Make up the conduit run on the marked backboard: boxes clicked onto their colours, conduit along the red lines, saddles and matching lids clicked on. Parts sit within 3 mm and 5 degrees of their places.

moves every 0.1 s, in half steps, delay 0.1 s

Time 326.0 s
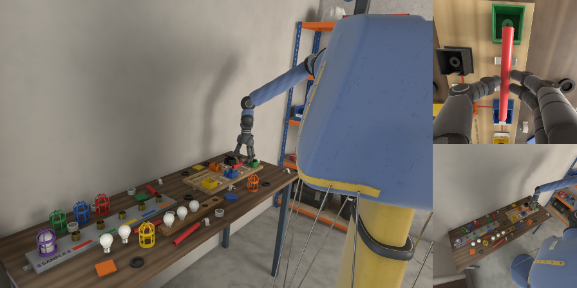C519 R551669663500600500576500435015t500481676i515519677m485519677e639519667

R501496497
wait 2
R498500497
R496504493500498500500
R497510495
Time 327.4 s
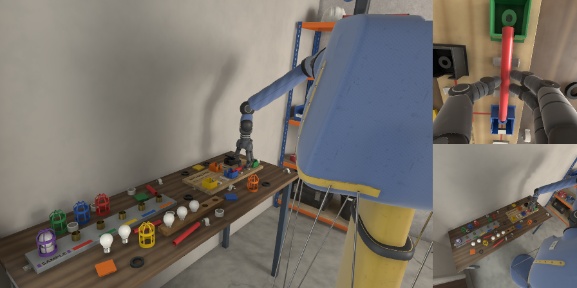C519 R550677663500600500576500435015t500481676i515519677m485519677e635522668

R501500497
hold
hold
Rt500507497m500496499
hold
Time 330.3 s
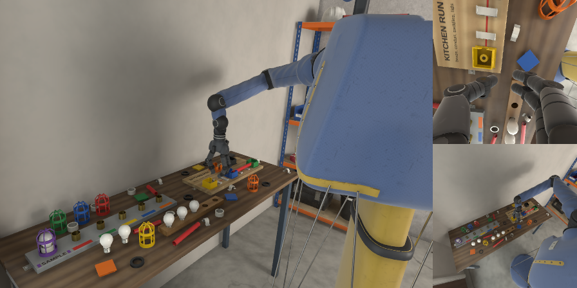C519 R508656584500600500580501440028t500474676i515525678m485525678e575543662

R455498371500496500500e374530440
R459498369
R462498368499496498500
R467498367e383518419
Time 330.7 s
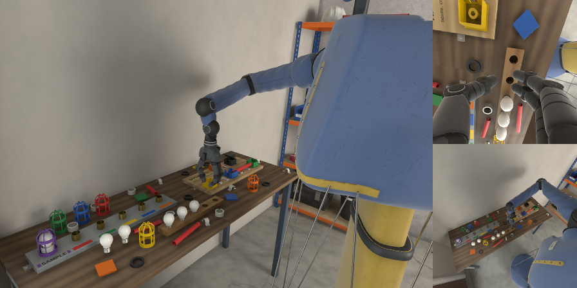C519 R498656557500600501582501442028t500474676i515525678m485525678e547550649

R470498370500498500500e375478417
R473500371499498503500e370448408
R474502372500496500500e383464403
R475512379e397474399
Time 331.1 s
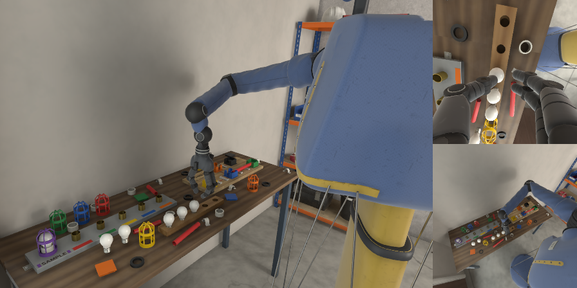C519 R491656531500600500583500444028t500474676i515525678m485525678e519548630

R477526386e406466399
R482540402498498501500e414448399
R485552424e438470418
R490558450e470508450
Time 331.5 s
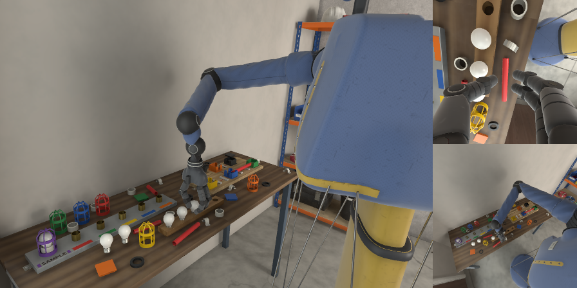C519 R486662507500600501584500445028t500474676i515525678m485525678e497540607

R498554476
R501542493
R502530499
R503516496
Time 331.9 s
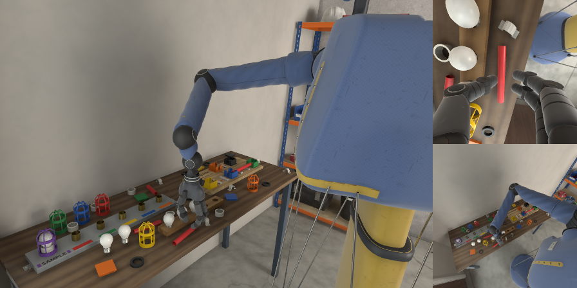C519 R484673501500600500584500445028t500474676i515525678m485525678e492544599

hold
R501498497
hold
R502498499
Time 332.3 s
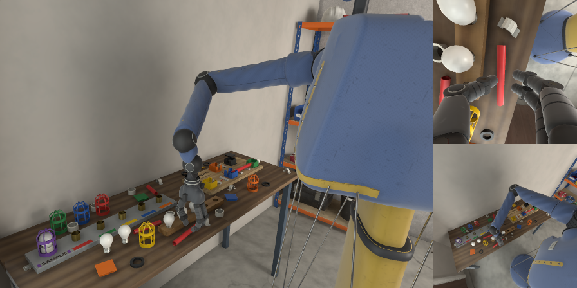C519 R484675500500600500584500445028t500474676i515525678m485525678e493545598

hold
R501500497
R503512494501498502500
R505526493501496502500
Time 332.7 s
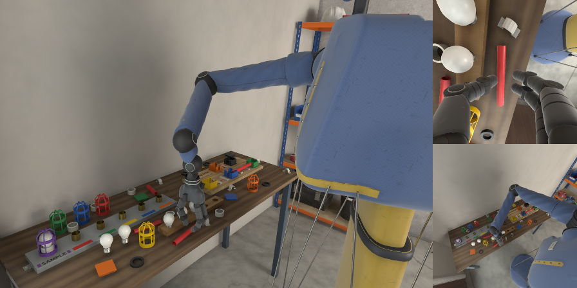C519 R484676501500600500584500445028t500474676i515525678m485525678e493546599

R506532494
R503532498500498500500
R502526499
R502518499
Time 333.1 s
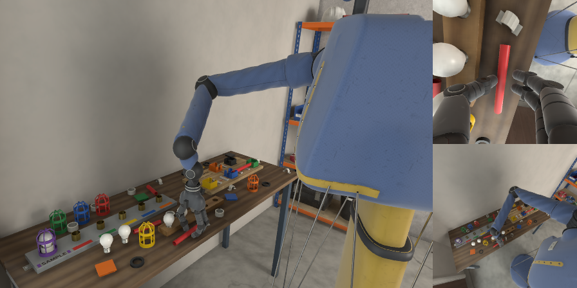C519 R485683500500600500585500447028t500474676i515525678m485525678e493550597

hold
Rt500500501i500501501m500501501
Rt500501500i500499500m500499500
Rt500505499i500497500m500497500
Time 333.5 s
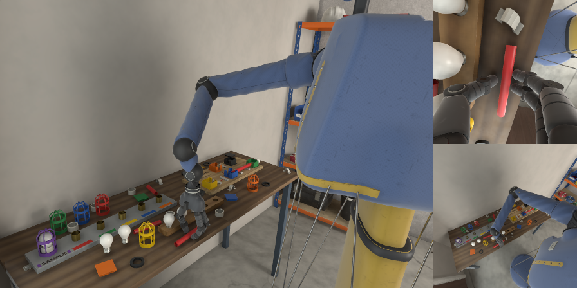C519 R485684500500600500585500447028t500474676i515524677m485524677e494551597

Rt500508498i500494499m500494499
R500500500
R497498502t500506499i500494499m500495499
R497498502t500505499i500495499m500496499
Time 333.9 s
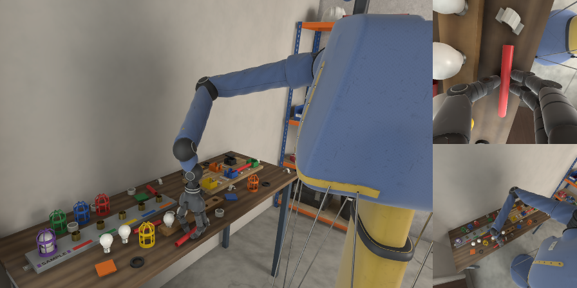C519 R484684500500600500585500447017t500480675i515520677m485520677e494552597

R497498499m500496499
Ri500495499
Rm500496499
R502498499t500505498
hold
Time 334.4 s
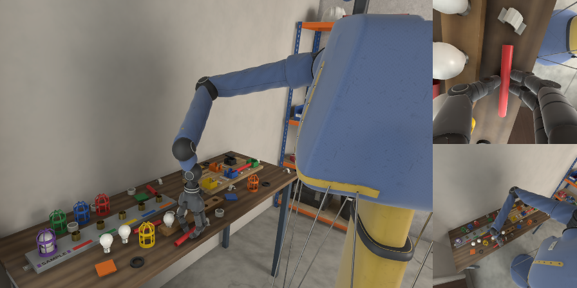C519 R484684500500600500585500447016t500481675i515519677m485519677e494551597

Rm500496499
hold
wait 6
R501488497
R501476497
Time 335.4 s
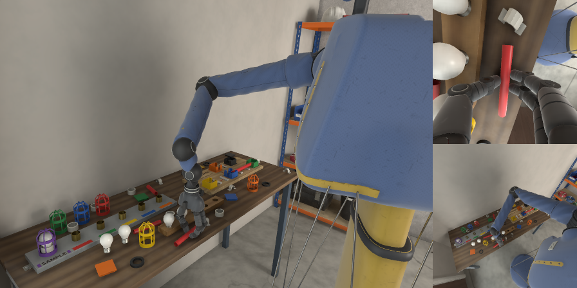C519 R484684501500600500585500447015t500481675i515519677m485519677e494551597

R502458499
R504444503e495458512
R506428515
R509422529502502499500
